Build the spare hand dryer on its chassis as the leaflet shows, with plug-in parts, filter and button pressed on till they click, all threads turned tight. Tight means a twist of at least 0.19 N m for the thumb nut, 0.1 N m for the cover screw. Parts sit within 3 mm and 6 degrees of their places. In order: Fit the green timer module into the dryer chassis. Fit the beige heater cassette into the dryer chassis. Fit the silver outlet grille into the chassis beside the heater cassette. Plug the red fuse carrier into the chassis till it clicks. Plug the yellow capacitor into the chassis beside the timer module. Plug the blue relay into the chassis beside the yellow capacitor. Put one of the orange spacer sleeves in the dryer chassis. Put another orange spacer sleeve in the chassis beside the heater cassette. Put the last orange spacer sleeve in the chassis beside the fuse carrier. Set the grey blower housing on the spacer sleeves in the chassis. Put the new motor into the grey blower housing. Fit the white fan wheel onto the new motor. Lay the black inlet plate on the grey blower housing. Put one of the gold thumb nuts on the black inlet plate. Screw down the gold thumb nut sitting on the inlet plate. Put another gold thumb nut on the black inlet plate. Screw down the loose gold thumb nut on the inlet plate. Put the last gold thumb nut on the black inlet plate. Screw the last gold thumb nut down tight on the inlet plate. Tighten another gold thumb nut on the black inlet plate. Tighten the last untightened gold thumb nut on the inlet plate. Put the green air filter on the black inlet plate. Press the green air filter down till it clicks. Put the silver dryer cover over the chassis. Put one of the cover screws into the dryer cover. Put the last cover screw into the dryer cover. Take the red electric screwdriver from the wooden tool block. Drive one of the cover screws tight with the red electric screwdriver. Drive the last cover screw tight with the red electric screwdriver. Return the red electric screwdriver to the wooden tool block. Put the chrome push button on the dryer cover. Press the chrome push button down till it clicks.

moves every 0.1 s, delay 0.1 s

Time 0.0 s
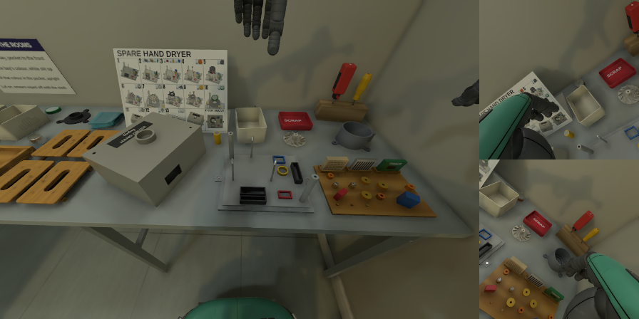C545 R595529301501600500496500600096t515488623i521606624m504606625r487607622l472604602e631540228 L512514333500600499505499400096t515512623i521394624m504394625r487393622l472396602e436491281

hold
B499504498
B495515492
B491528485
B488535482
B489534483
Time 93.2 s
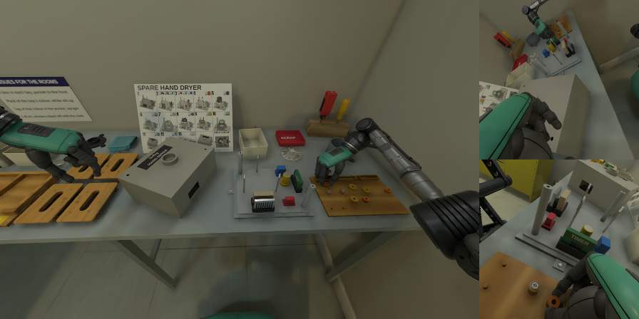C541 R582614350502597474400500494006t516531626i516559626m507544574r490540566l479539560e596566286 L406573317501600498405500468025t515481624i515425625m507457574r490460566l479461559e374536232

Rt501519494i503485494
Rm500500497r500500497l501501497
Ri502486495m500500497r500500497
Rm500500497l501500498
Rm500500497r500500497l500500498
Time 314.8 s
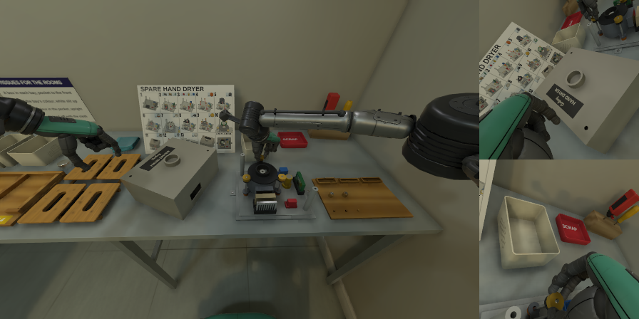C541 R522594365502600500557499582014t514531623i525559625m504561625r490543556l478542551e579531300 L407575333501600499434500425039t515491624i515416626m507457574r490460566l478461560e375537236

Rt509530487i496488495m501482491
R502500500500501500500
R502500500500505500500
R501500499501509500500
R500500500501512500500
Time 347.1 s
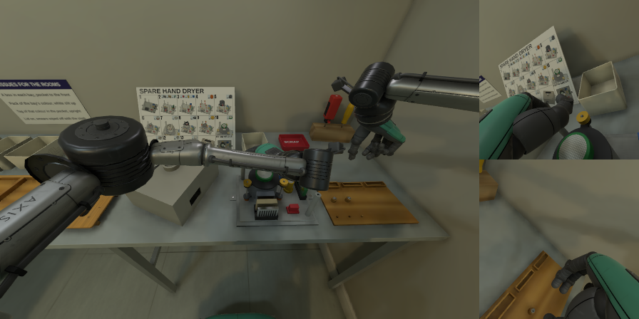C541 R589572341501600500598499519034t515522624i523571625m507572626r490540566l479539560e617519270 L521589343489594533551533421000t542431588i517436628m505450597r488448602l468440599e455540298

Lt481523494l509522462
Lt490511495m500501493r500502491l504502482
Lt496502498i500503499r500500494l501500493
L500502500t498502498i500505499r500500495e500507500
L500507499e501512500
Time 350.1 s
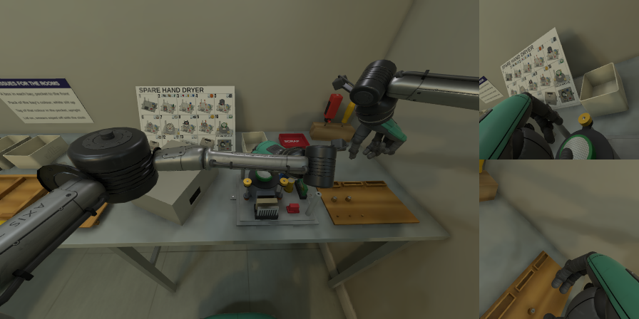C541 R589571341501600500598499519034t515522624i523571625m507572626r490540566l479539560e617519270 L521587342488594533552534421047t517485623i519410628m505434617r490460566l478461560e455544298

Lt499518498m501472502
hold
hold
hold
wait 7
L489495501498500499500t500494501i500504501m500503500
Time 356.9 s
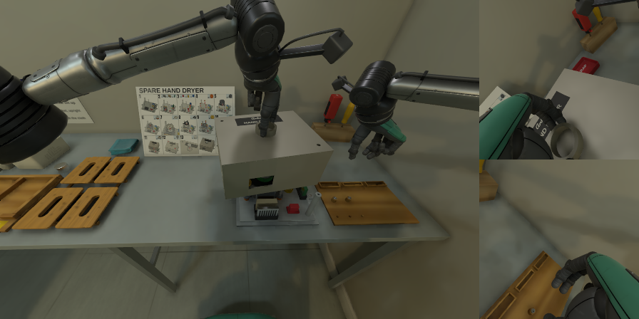C541 R589571341501600500598499519034t515522624i523571625m507572626r490540566l479539560e617519270 L520552340499600498467498406043t515483624i524425625m507424625r490458556l478458551e430521295

L528508497501511499500e518505504
L513504498500506499500e508504502
L503500499e501500500
hold
hold
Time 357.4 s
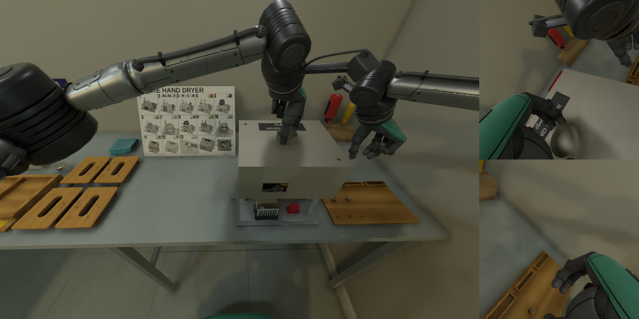C541 R589571341501600500598499519034t515522624i523571625m507572626r490540566l479539560e617519270 L531556339499600499453499412043t515483624i524425625m507424625r490458556l478458551e438524297

hold
hold
L499497500500499500500
L499497500500498501500
L499498499
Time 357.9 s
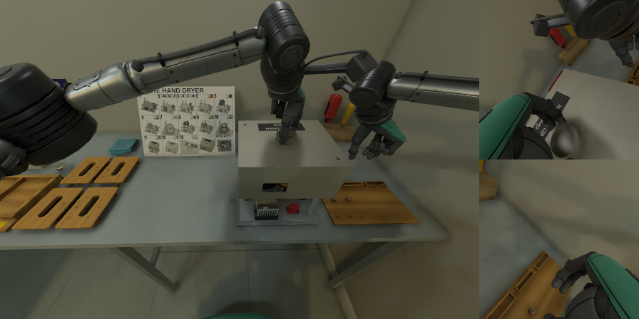C541 R589571341501600500598499519034t515522624i523571625m507572626r490540566l479539560e617519270 L531556339499600499455498411043t515483624i524425625m507424625r490458556l478458551e438523297

L499500499500499501500
L499502499
L500503499
L500502500
L500502500
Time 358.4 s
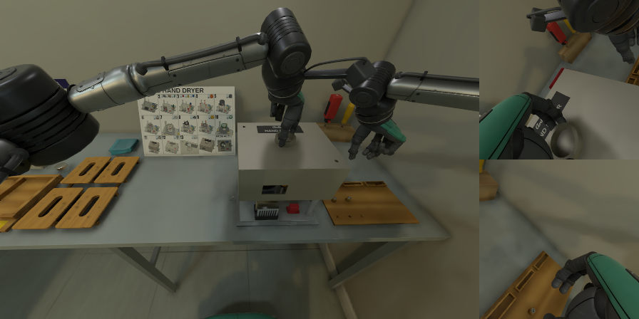C541 R589571341501600500598499519034t515522624i523571625m507572626r490540566l479539560e617519270 L530558339498600498456498410043t515483624i524425625m507424625r490458556l478458551e438524297

L500502499
L500502499
L500502499
L499503499
hold
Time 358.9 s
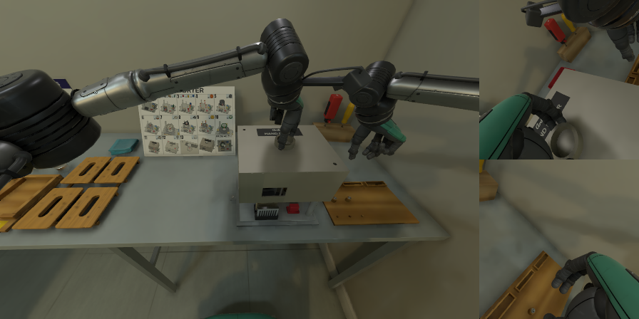C541 R589571341501600500598499519034t515522624i523571625m507572626r490540566l479539560e617519270 L530560339498600498456498410043t515483624i524425625m507424625r490458556l478458551e438525297

L500499499t505458485m499522493r500499499
hold
hold
hold
hold
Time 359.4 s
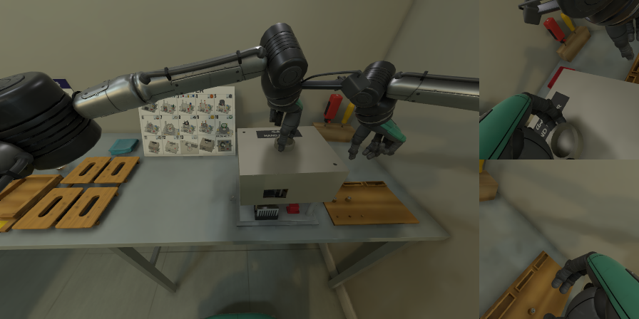C541 R589571341501600500598499519034t515522624i523571625m507572626r490540566l479539560e617519270 L530561339498600498456498410043t516483624i524425625m506425625r490457556l478458551e438526297

hold
hold
L499497498
hold
hold
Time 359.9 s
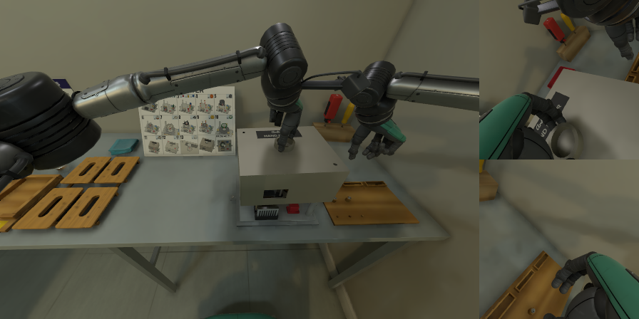C541 R589571341501600500598499519034t515522624i523571625m507572626r490540566l479539560e617519270 L530561339498600498455498410043t516483624i524425625m506425625r490457556l478458551e438526297

hold
L500503500
L500510499
L500516499
L500519500
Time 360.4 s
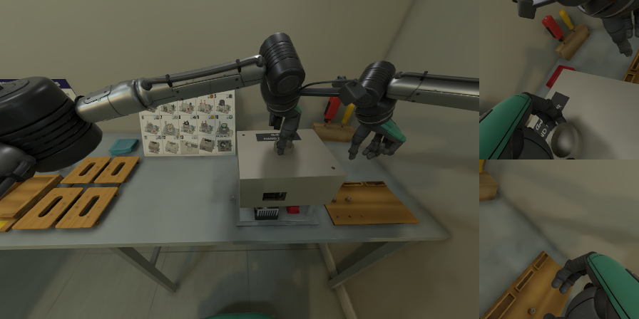C541 R589571341501600500598499519034t515522624i523571625m507572626r490540566l479539560e617519270 L530565339498600498455498410043t516483624i524425625m506425625r490457556l478458551e437527297

L500521499
L499521499
L499521499
L500521499e498508500
L500519499e499507500
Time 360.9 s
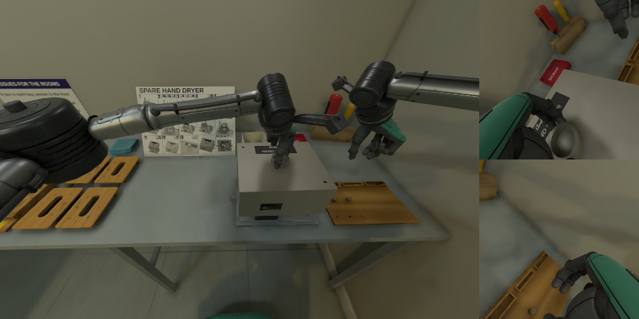C541 R589571341501600500598499519034t515522624i523571625m507572626r490540566l479539560e617519270 L530578339498600498455498411043t516483624i524425625m506425625r490457556l478458551e436533298

L500515499e499506500
L499508499e499504500
L500501499e499501500
Le500499500
hold
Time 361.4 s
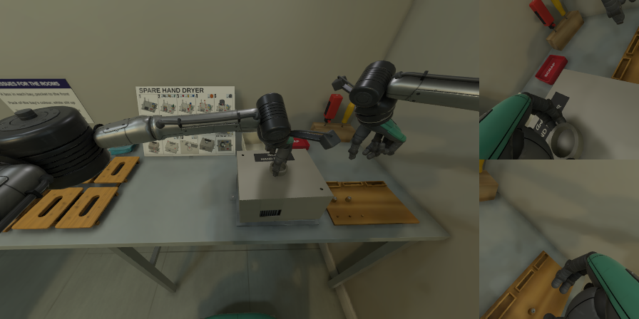C541 R589571341501600500598499519034t515522624i523571625m507572626r490540566l479539560e617519270 L530584339498600499455498411043t516483624i524425625m506425625r490457556l478458551e436536298

hold
L500499499
L500500499
L500501499
L500502500
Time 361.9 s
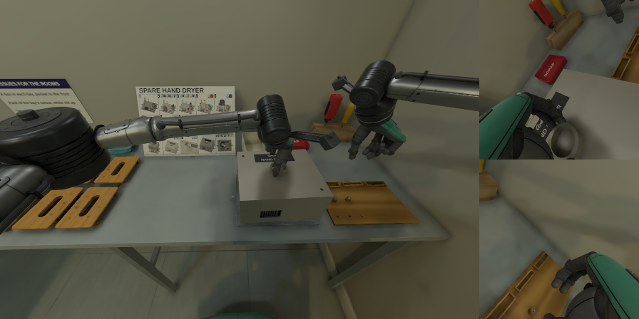C541 R589571341501600500598499519034t515522624i523571625m507572626r490540566l479539560e617519270 L530585339498600498455498411043t516483624i524425625m506425625r490457556l478458551e436537298

L499503500
L499503499
L500503499
L500502499
hold
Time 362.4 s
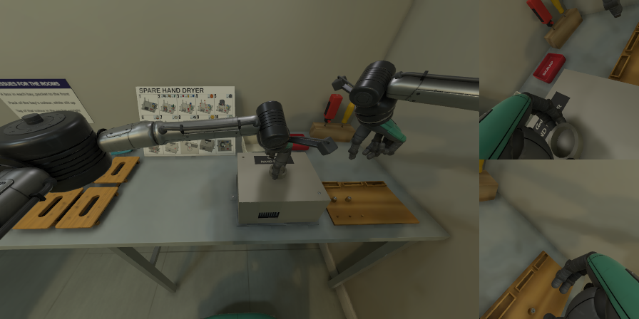C541 R589571341501600500598499519034t515522624i523571625m507572626r490540566l479539560e617519270 L530587339498600499455498411043t516483624i524425625m506425625r490457556l478458551e436538298

L500499499
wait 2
Lt501477495i498511498m500511497
L500497500t500501500i500501500m500501500
Li500499500m500499500
Lt500501500i500498500m500499500
L499498499t500501500i500498500m500498500
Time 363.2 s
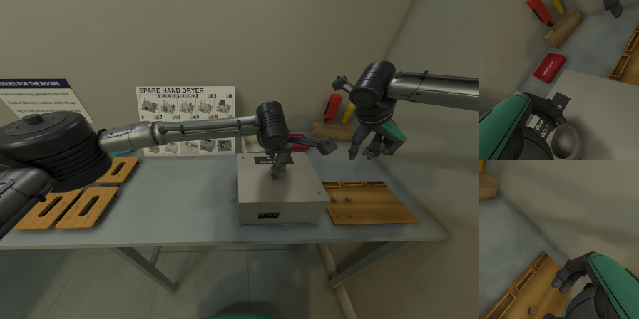C541 R589571341501600500598499519034t515522624i523571625m507572626r490540566l479539560e617519270 L530587339498600499455498411048t515486625i524424625m506423626r490457556l478458551e436538298

L499497499t500501500i500497500m500497500
L500489500t500507500i500493500m500492500r500501504l501502502
L500481500t500508500i500490500m500490500l501503503
L500476500t500505500i500494500m500494500r500502507l500502505
L500477499e501487500
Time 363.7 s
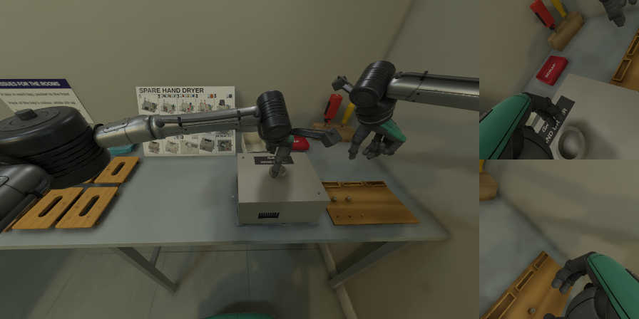C541 R589571341501600500598499519034t515522624i523571625m507572626r490540566l479539560e617519270 L530580339498600499455498410065t515493625i524413626m506413626r490459560l479461554e436535298

L500486499t500499500r500500504l500500503
Lr500500502
Lr500500502l501500502
hold
Lr500500502l501500502
hold
L500500500l500500501
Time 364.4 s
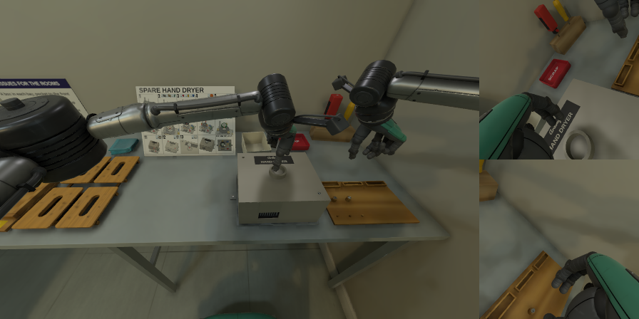C541 R589571341501600500598499519034t515522624i523571625m507572626r490540566l479539560e617519270 L530576339498600499455498410064t515492625i524414626m507413626r490459566l479461559e436533298

L500500501
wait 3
Rt500499500i500502501m500499499
Rt500492501i499510502m499491494
Rt500480502i496522502m498476477
Rt500471499i493528498m499476462
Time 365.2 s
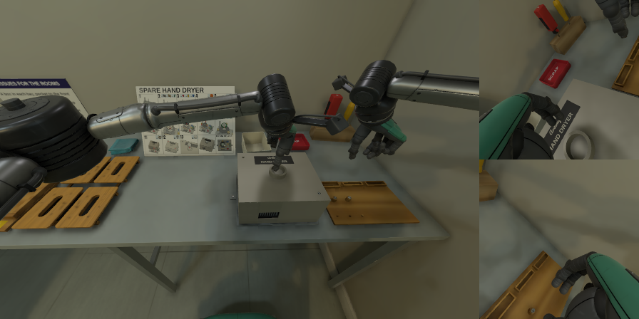C541 R589571341501600500598499519037t515520625i523575626m506569624r490540566l479539560e617519270 L530576339498600499455498411064t515492625i524414626m507413626r490459566l479461560e437533298

Rt500474497i494523496m499485462
Rm501495473
Ri498505498m501498490
Rm501499494
hold
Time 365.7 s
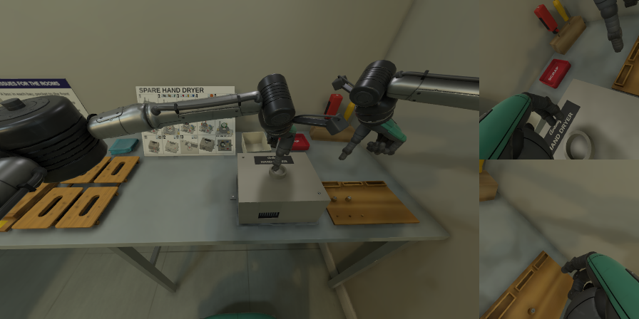C541 R589571341501600500598499519071t515488623i516605624m506544577r490540566l479539560e617519270 L530576339498600499455498411064t515492625i524414626m507413626r490459566l479461560e437533298

hold
hold
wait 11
R499502499500494500500t500509501i499488502 L489500498
R499505499500487500500t500515501i499483499 L476499496
R498509498500479500500t500515499i500483494 L460498493
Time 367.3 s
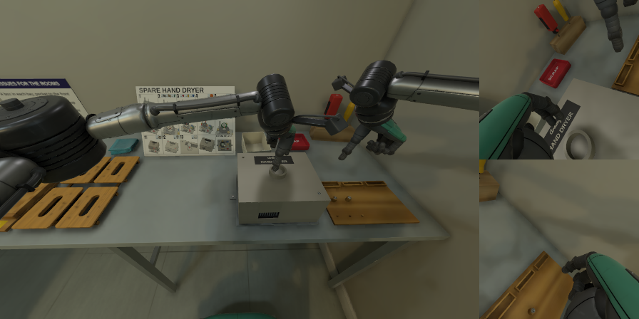C541 R588571341501600500597499523069t515490623i515603624m506544574r490540566l479539560e617519269 L529577339498600499455498411064t515492625i524414626m507413626r490459566l479461560e435533297

R497511497501473499500t500512494i500486487 L449498491e451500485
R497513496501470499500t500512486i501488485 L443498491e448500480
R498513496501469500500t501511485i501490490 L442498491500500500500e446500474
R498514497501469500500t501510488i502490495 L442499490
R498513497501469500500t501512494i501491499 L442498491
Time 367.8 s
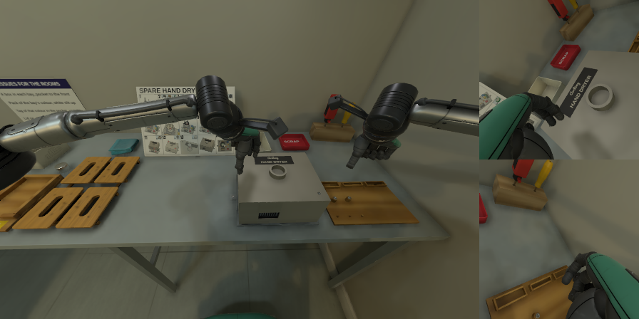C541 R588578340502600501576498565032t516513612i516576609m506544574r490540566l479539560e625526259 L503576335499600499455499410064t515492625i524414626m507413626r490459566l479461560e410534289

R498513497501468500500i501489500 L441499491
R498513497501468500500t501511499i500495500 L441498491
R498513497501469500500t501507500i501495500 L441498490
R498513497501469500500 L442498490500500500500e466499449
R499513497501469501500t500495500i501497499 L442499491e471497447
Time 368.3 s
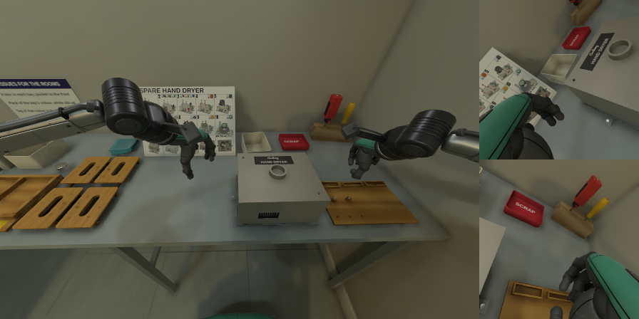C541 R587586339502600502527497596011t517529606i518565608m506544574r490540566l479539560e630535244 L472575329499600499455499410064t515492625i524414626m507413626r490459566l479461560e387536266

R499513497501469501500t500502498i501492497m500500498r500501498l500500498 L442498491
R499514497501469501500t500502500i499500500m500500501r500501500l500499500 L442498491499500500500
R499514498502469500500i499502501m500500501r500500501l500499500 L442498491
R499514498502469500500t500501500i500501501m500500501r500500501l500500501 L442498492
R499514498501469500500t500501500i500502500 L442499492
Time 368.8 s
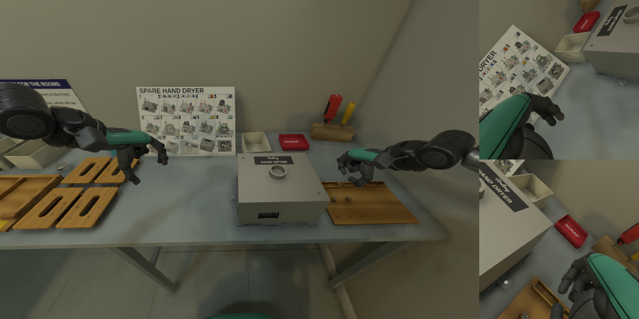C541 R586593338500600504470496595006t517531606i518561607m506543574r490541566l479538559e631539237 L440574324500600499455499410064t515492625i524414626m507413626r490459566l479461560e375536238

R499513498501469500500i500501500 L444498492
R499514498501469501500t500500501 L447498492500500500500i499501500
R499514498501468501500 L458499493
R499514498501468500500 L471499495
R499514498500468500500 L485499498
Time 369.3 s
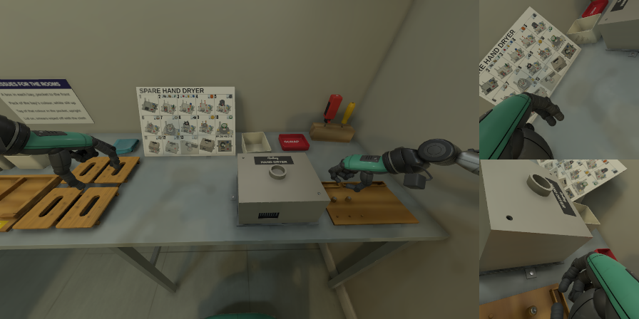C541 R585601336496600504422495563006t517532606i518562607m506543574r490541566l478539560e630537243 L412573319501600499456500410063t515492625i524414626m506413626r490459566l479461560e374535219

R498514498500469501500 L495500500
R498513498500469501500
R498513498500471501500
R498510498501477500500
R499507499501484500500
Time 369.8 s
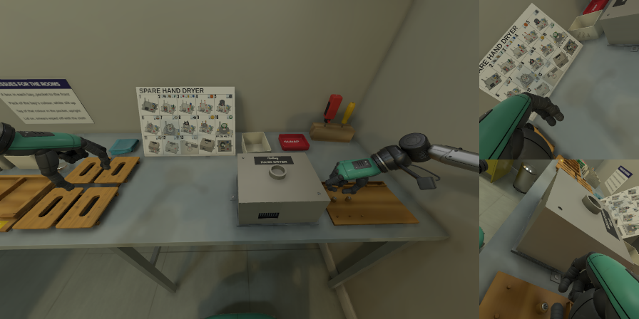C541 R584609335493600501400493507007t517531607i518562607m506543574r490541566l478539560e625536260 L408573318500600499456499410063t515492625i523414626m507413626r490459566l479461560e375534217

R500503499500491500500
hold
R500500500
hold
hold
R501504501
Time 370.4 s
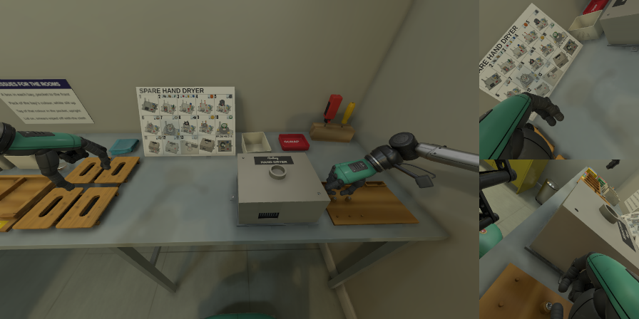C541 R583610335493600500400493495007t517531607i518562607m506543574r490541566l478539560e624536263 L408573318500600499456499410063t515492625i523414626m507413626r490459566l479461560e375534217

R501509502
R501511502
R501511501
R500509500
R500507500
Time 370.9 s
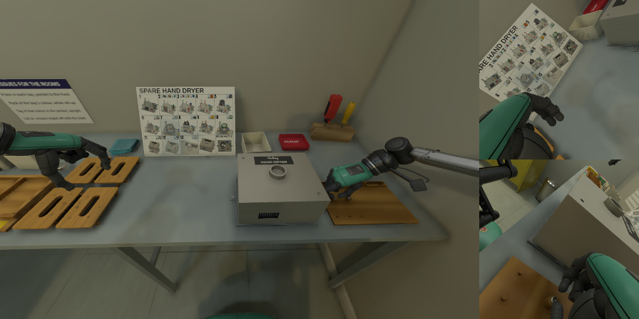C541 R584615335493600500400493496007t517531607i518562607m506543574r490541566l478539560e623538264 L408573318500600499456499410063t515492625i523414626m506413626r490459566l479461560e375534217

hold
hold
hold
Rt500505500i500496501
hold
Ri500495500
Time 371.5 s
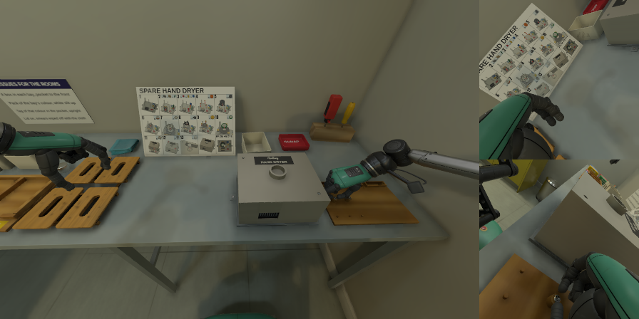C541 R584616336493600501400493496003t517534607i518561608m506543574r490541566l478539560e623538265 L408573318500600499456499410063t515492625i523414626m506413626r490459566l479461560e375534217

Ri501494500
Rt500496500i501494500
Rt500498499i500499499
Rt500502498i500499498m500500498r500500498l501500498
Ri500499498m500500497r500500497l501500497
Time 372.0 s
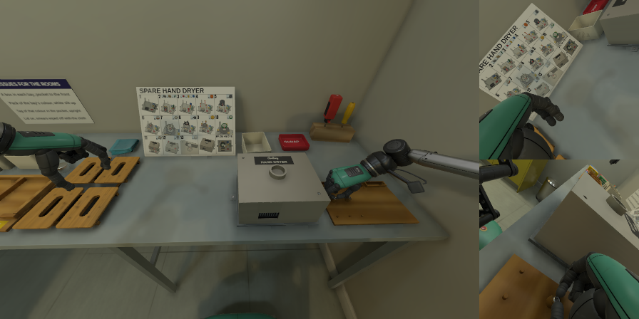C541 R584616336493600501400493496001t517533606i519555608m506543574r490541566l478539560e623538265 L408573318500600499456499410063t515492625i523414626m506413626r490459566l479461560e375534217

Rt501504499i501497499m500500497
Rm500500497r500500497l500500497
Rm500500497r500500497
Rt500503499m500500497l500500498
Rm500500497r500500497l500501498
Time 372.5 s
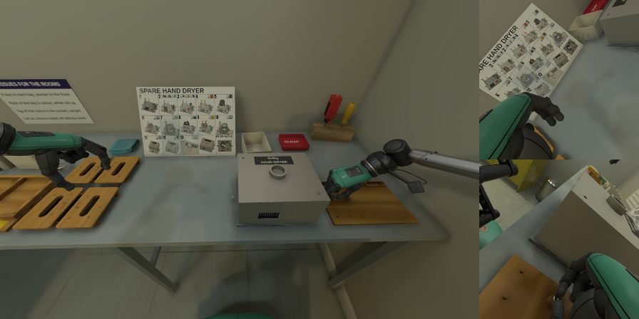C541 R584616336493600501400493496000t518535606i519555608m507544569r490540561l479539555e623538265 L408573318500600499456499410063t515492625i523414626m506413626r490459566l479461560e375534217

R500498500
R500492500m500501498r500501498
R500487500i500496498l500501499
R500485500
R498480500
